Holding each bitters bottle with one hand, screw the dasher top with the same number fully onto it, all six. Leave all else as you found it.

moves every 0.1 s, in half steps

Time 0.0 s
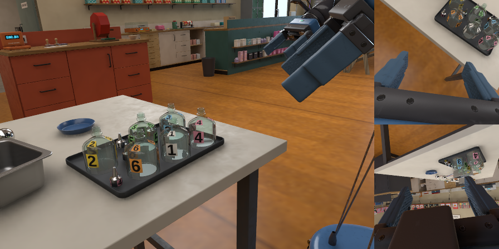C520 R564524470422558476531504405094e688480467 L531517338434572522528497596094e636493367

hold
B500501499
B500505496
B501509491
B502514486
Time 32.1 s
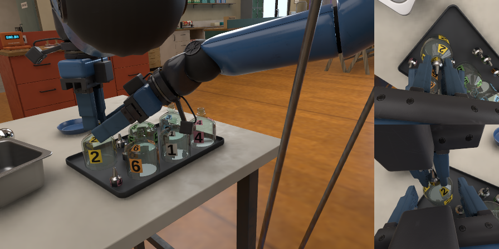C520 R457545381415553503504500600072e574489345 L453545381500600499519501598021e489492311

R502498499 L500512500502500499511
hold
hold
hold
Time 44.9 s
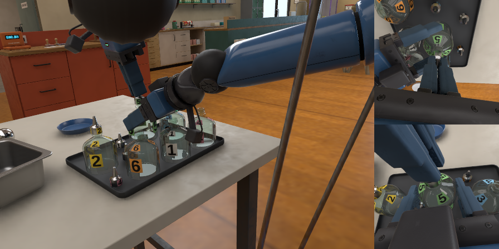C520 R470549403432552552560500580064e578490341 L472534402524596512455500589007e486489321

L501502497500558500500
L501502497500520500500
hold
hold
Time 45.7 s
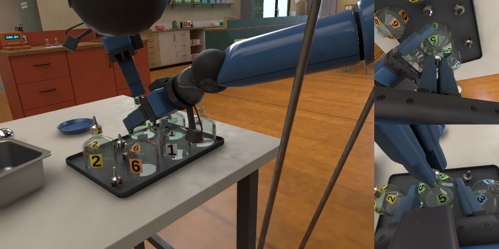C520 R470549403432552551560500580064e578490341 L472534401526596505480500598016e485488324

hold
hold
L500498500501492502500
L500500500499454504500
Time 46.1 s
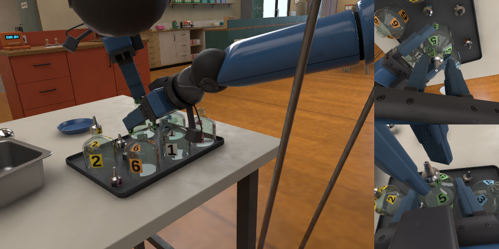C520 R470549403432552551560500580064e578490341 L472534401525597506478500597031e485488324

L500502500496414508500
L500502500496396506500
L500502500496394506500
L500504500493394504500
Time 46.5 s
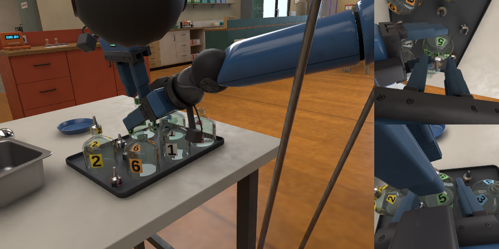C520 R470549402432552551560500580064e578490341 L472535401512598517418500558031e489491317

L498504501492392502500
L498502501492392501500
L500504500492394501500
L499504498491394499500
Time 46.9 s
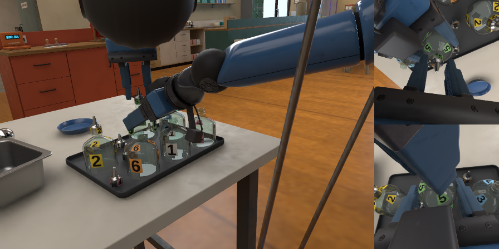C520 R470549403432552551560500580064e578490341 L472536402497599514402500480031e491491316

L499502498492392496500
L500502500494392496500
L499504498496394493500
L500502500498394492500
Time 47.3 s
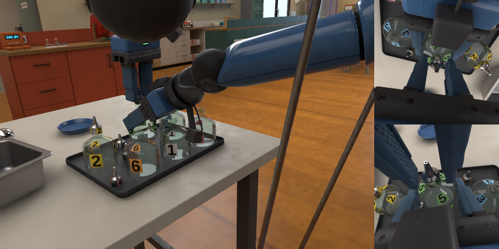C520 R470549403432552551560500580064e578490341 L472536401493600504448500414031e491490321

L501502497498392492500
L501502497499392492500
L499502498499394492500
L500504500502394493500
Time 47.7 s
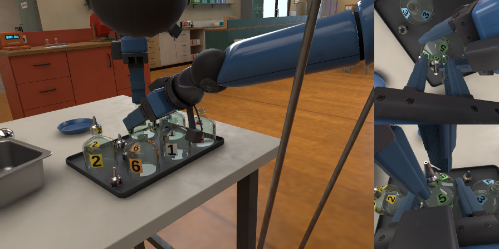C520 R470549403432552551560500580064e578490341 L472537401498600499528500404031e489489324

L502504499503392497500
L502502499502392499500
L500502500500394500500
L500502500500394500500
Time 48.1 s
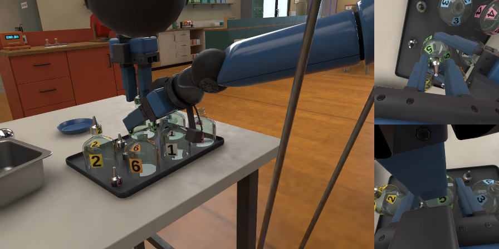C520 R470549403432552551560500580064e578490341 L472538401500600500589500455031e489489324

L502502499500400500469
L502502499500438500500
hold
hold
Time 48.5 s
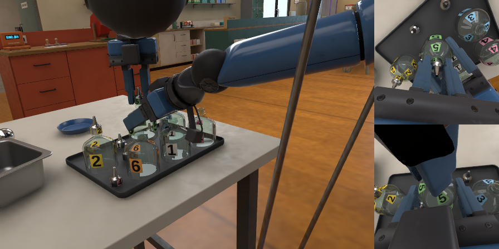C520 R470549403432552551560500580064e578490341 L472538401500600500600500501021e489489324

L499498498500508500500
L499500498500550500500
L500500500500594500500
L500500500500612500500
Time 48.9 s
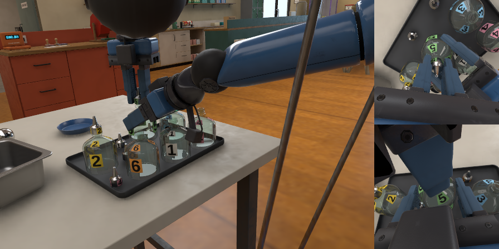C520 R470549402432552552560500580064e578490341 L472538401500600500594500465021e489489324

L500500500500616500500
L502500499500616500500
L502500499499616498500
L500500500499618498500
